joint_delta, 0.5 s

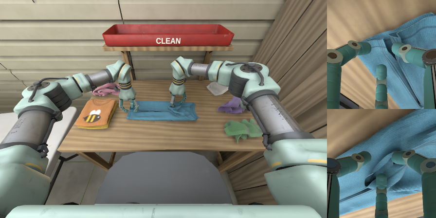R joints 93 13 -106 64 -109 93 -6, 606 -80 44, 0 0 -100, -88 -47 0, 36, tips 0 -26 147, 22 13 146, -23 13 146. L joints 84 31 -89 77 -126 113 9, 551 198 39, -15 0 -99, 99 0 -15, 36, tips 0 26 146, 23 -13 147, -23 -13 146. Torso joints 266. Base. Head 0 48. Camera 106 1 539, 66 0 -75, 0 -100 0

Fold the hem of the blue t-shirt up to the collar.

R548512510584504532553501t500499500i500500500m500500500 L530575525641480498570501t500500500i500500500m500500500 B500500500
